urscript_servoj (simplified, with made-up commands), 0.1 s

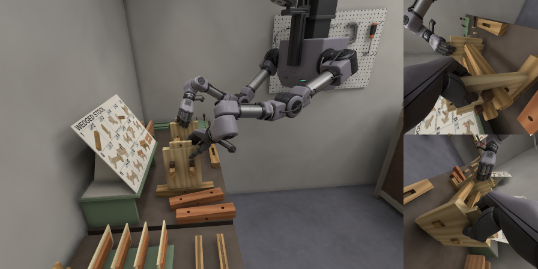R joints 43 -3 81 31 -90 -68, 678 -151 1001, 37 -2 -93, 29 95 9, 18, tips 15 28 125, 22 61 126, 5 62 125, -12 62 121, -30 57 109. L joints 63 3 38 54 -81 -129, 756 153 991, 66 -26 -71, 36 93 0, 18, tips 15 -30 124, 22 -62 125, 5 -63 125, -12 -63 121, -31 -60 109. Torso joints 624. Base. Camera 1003 884 1416, -34 -85 -40, -92 40 -5
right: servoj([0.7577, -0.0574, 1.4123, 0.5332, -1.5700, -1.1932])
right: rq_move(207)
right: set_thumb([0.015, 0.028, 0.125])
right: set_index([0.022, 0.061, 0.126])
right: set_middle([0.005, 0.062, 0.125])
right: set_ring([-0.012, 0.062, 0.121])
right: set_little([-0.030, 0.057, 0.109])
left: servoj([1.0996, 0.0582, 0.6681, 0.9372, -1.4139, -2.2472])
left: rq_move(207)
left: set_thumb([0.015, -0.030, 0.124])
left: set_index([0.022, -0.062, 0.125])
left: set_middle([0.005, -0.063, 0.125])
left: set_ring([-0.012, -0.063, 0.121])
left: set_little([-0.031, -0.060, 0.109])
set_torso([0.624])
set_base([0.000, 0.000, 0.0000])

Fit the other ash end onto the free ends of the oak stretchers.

right: servoj([0.7639, -0.0695, 1.4011, 0.5240, -1.5615, -1.1940])
right: rq_move(247)
right: set_thumb([0.019, 0.061, 0.112])
right: set_index([0.020, 0.042, 0.119])
right: set_middle([0.005, 0.054, 0.122])
right: set_ring([-0.013, 0.060, 0.120])
right: set_little([-0.030, 0.056, 0.109])
left: servoj([1.1012, 0.0615, 0.6626, 0.9424, -1.4089, -2.2473])
left: rq_move(246)
left: set_thumb([0.022, -0.060, 0.112])
left: set_index([0.021, -0.045, 0.119])
left: set_middle([0.005, -0.053, 0.122])
left: set_ring([-0.012, -0.055, 0.118])
left: set_little([-0.033, -0.058, 0.109])
